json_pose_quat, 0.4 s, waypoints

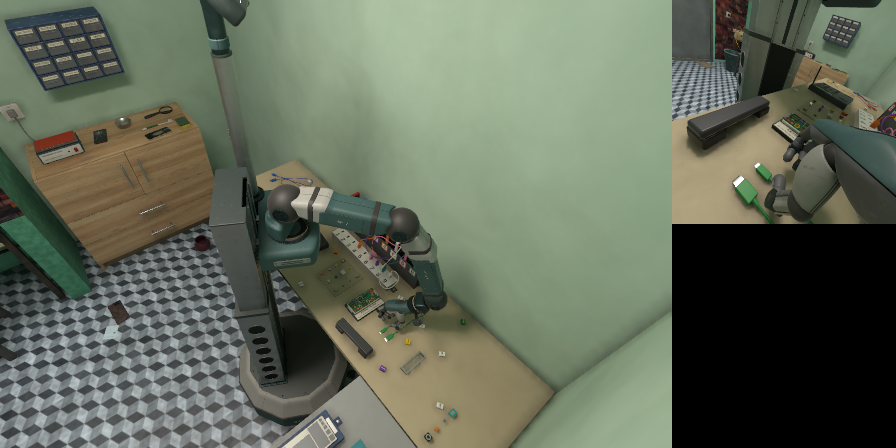R 384 -175 26, -25 -23 -94, -67 74 0, 12, tips 17 28 107, 18 66 107, 6 43 74. Base. Camera 74 -774 1249, 12 68 -73, 99 -16 1
{"arm": {"position": [0.384, -0.175, 0.026], "rotation": [0.162, 0.352, -0.920, 0.063], "gripper": 0.012, "thumb": [0.017, 0.028, 0.107], "index": [0.018, 0.066, 0.107], "middle": [0.006, 0.043, 0.074]}, "base": [0.000, 0.000, 0.000]}

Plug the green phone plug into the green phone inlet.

{"arm": {"position": [0.367, -0.185, 0.001], "rotation": [0.163, 0.332, -0.927, 0.058], "thumb": [0.017, 0.027, 0.106], "index": [0.018, 0.065, 0.107], "middle": [0.006, 0.043, 0.075]}}
